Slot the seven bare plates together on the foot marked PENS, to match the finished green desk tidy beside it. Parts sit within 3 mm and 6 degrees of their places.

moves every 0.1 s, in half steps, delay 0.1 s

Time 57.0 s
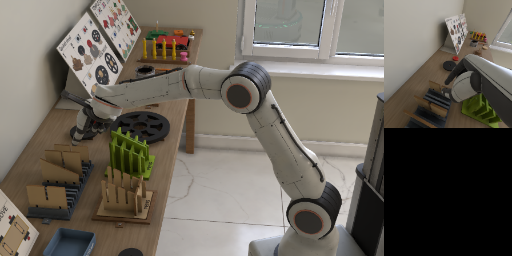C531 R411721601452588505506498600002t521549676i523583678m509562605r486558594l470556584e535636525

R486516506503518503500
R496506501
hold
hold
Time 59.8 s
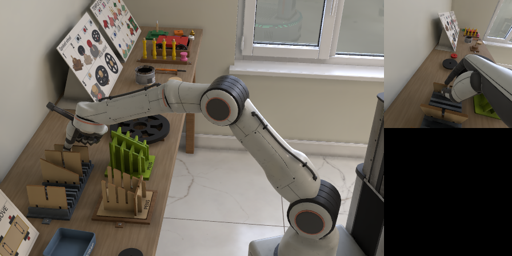C531 R404730605451586513520497598001t521550676i523583678m509562605r486558594l470556584e524645527

Rt500504500i500496500
Rt500504500i500496500
Rt500499500i500499500
Rt501511496i502489496m500500498r500500498l500500499
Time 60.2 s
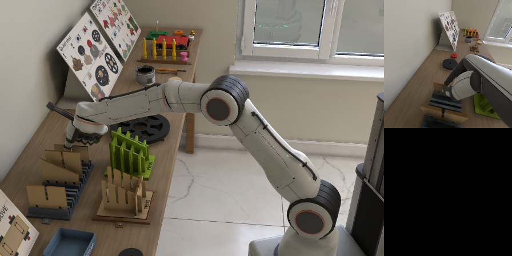C531 R404730605451586513520497598000t521555677i523579678m509562605r486558594l470556584e524645527

Rt502523491i504478490m500499495r500500496l500500496
R501494499t504532486i506470486l501500496
R501478499m500500495r499500496l501501496
R501458499m500500495r499500496l501501496
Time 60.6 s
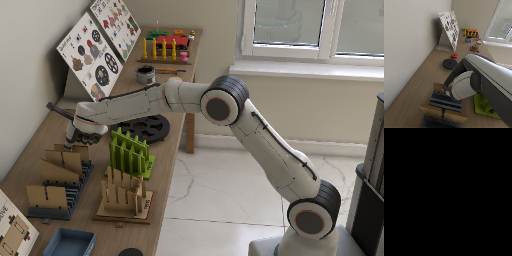C531 R404730604451586513520497598000t521556676i523577677m509561601r486557590l470556581e524645527

R504440499500496500500r500500496
R508432497499488499500m500500496r500501496l500501497
R517420491497478500500m500500496r500501496l500501497
R525412483499468501500
